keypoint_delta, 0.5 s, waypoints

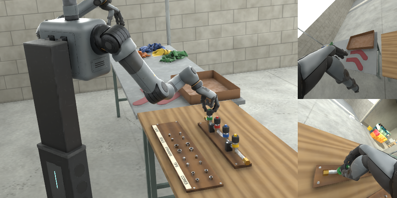R 271 734 1832, 0 100 0, 93 0 -36, 22, tips 17 26 123, 25 63 124, 6 66 124, -14 43 56. L -218 310 2186, 0 100 0, -61 0 -79, 96, tips 17 13 122, 29 -106 123, 6 -107 125, -18 -107 121. Base. Camera 841, -2 34 94, 100 7 0

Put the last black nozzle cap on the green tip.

R502499499531501508466501486t501510498i500496499m500495499r500500500 L501500500 B500500500
